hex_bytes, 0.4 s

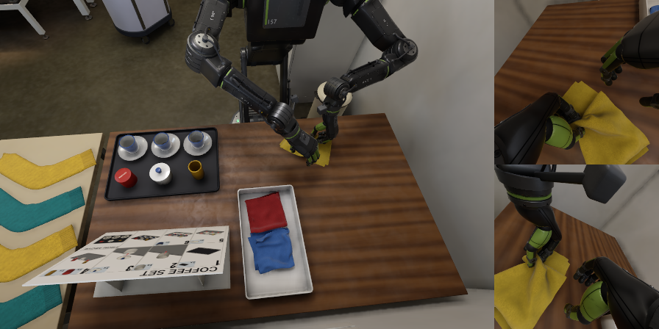R 211 731 412, 3 100 4, 92 -1 -38, 48, tips 15 15 124, 21 79 125, 4 79 125, -12 79 122, -28 81 109. L 278 774 501, -46 89 6, -65 -38 66, 0, tips 16 -38 124, 20 -53 125, 5 -50 124, -12 -47 122, -28 -49 110. Base. Camera 802, 1 90 44, 100 -1 0

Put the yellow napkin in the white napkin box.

9298708C38118018007CF800800800800800800800800800800800800800800800800800800800800800FFF800800800800800800800800800800800800800800800800800800
